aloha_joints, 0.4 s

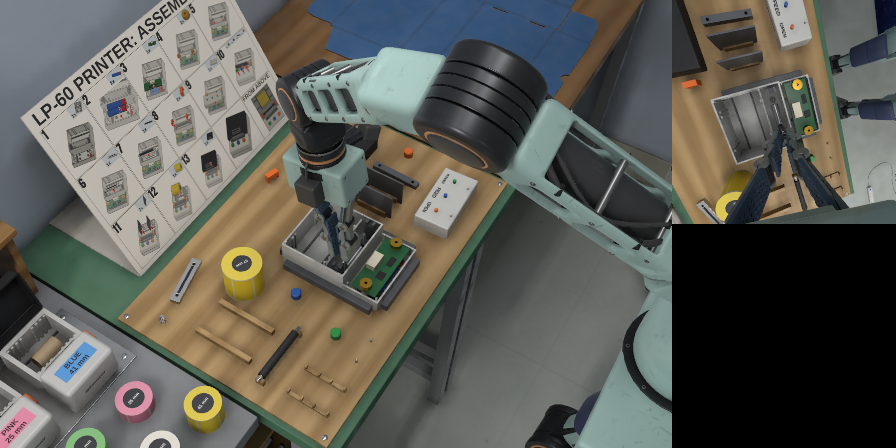R joints -27 49 -39 96 34 58 65, 508 -5 78, -17 1 -99, -99 2 17, 9. Torso joints 400. Base. Camera 120 628 1093, 32 -52 -79, -85 -53 0
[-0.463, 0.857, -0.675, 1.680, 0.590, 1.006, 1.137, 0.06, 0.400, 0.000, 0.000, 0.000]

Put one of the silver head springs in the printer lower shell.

[-0.455, 0.883, -0.661, 1.670, 0.596, 0.993, 1.131, 0.05, 0.400, 0.000, 0.000, 0.000]
